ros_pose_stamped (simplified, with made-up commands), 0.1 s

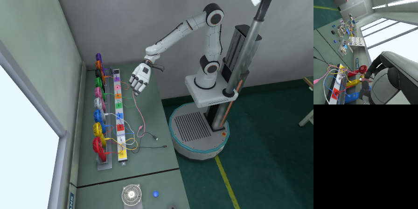R 629 136 266, 61 21 -77, 19 90 40, 0, tips 25 53 154, 26 80 156, 9 64 89, -15 61 79, -31 60 72. Base. Camera 688 956 1137, -15 -62 -77, -97 25 -1
pose: {position: {x: 0.6285, y: 0.1364, z: 0.2657}, orientation: {x: 0.157, y: 0.926, z: 0.165, w: 0.300}}
gripper: {position: 0.0000}
thumb: {thumb_x: 0.0253, thumb_y: 0.0527, thumb_z: 0.1537}
index: {index_x: 0.0258, index_y: 0.0802, index_z: 0.1562}
middle: {middle_x: 0.0093, middle_y: 0.0641, middle_z: 0.0886}
ring: {ring_x: -0.0147, ring_y: 0.0613, ring_z: 0.0794}
little: {little_x: -0.0314, little_y: 0.0598, little_z: 0.0724}
base: {forward: 0.0000, left: 0.0000, turn_left: 0.000}

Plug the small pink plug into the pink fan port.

pose: {position: {x: 0.6211, y: 0.1500, z: 0.3041}, orientation: {x: 0.209, y: 0.898, z: 0.220, w: 0.319}}
thumb: {thumb_x: 0.0263, thumb_y: 0.0657, thumb_z: 0.1472}
index: {index_x: 0.0282, index_y: 0.0670, index_z: 0.1494}
middle: {middle_x: 0.0094, middle_y: 0.0637, middle_z: 0.0893}
ring: {ring_x: -0.0150, ring_y: 0.0618, ring_z: 0.0791}
little: {little_x: -0.0306, little_y: 0.0594, little_z: 0.0727}
base: {forward: 0.0000, left: 0.0002, turn_left: 0.000}
